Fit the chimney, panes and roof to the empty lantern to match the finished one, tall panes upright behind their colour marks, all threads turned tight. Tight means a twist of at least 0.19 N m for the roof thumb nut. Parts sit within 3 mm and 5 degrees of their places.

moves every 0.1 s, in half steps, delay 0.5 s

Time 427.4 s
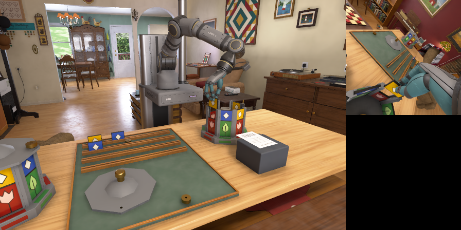C518 R544551451500600501408500460001t513531605i517543605m504545605e512478512

R498488501
R498478501
R500470500
R500466500
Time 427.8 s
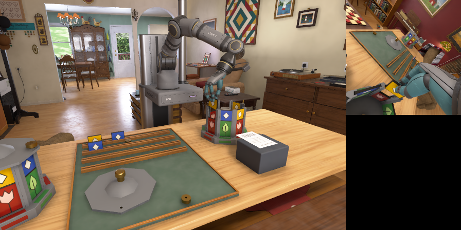C518 R544551450500600501408500460000t513531604i517543605m504545605e512478512

R500470500
hold
hold
hold
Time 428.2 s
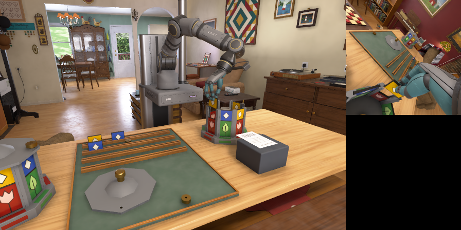C518 R544550451500600501408500460001t513531604i517543606m504545605e512478513

Rt504515495i500494497m499499500
hold
hold
hold
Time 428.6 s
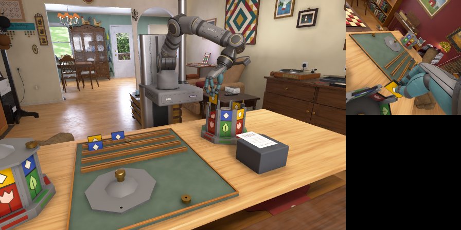C518 R544546451500600501408500460001t513531604i517543606m504545605e512476514

R497498499
hold
hold
R498504501495494503500
